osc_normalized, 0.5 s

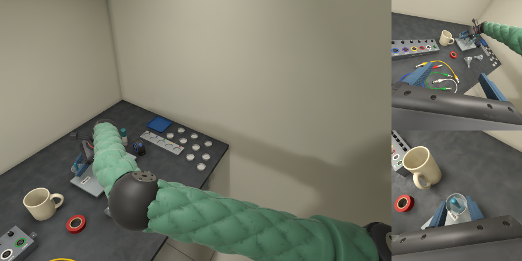R 1038 -335 78, 42 51 -75, 77 -63 0, 44. L 774 119 289, 42 -75 -52, -74 -61 29, 110. Camera 431 100 837, 21 -74 -64, -94 -34 8

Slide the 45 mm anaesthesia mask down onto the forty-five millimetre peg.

[0.001, 0.003, 0.115, 0.000, 0.000, 0.000, 0.29, 0.000, 0.000, 0.000, 0.000, 0.000, 0.000, -1.00]
